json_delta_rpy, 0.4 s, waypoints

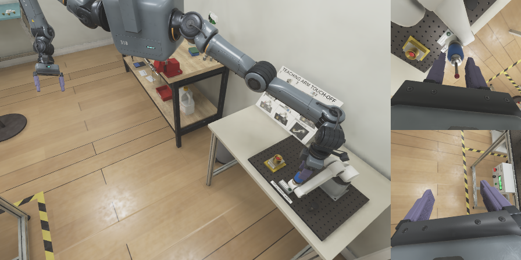R 276 -445 1090, 61 34 -72, 76 -51 40, 94. L 327 814 1023, 4 -1 -100, 99 -12 4, 41. Base. Camera 886 517 1752, -65 -19 -74, -31 95 2

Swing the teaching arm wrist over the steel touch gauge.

{"right": {"position": {"x": 0.5, "y": -0.3, "z": 0.5}}, "left": {"position": {"x": -1.9, "y": -0.6, "z": 2.0}, "rotation": {"roll": -2.8, "pitch": -2.2, "yaw": 46.2}, "grip": 0.64}, "base": {"forward": -0.5, "left": -0.5, "turn_left": 0.0}}
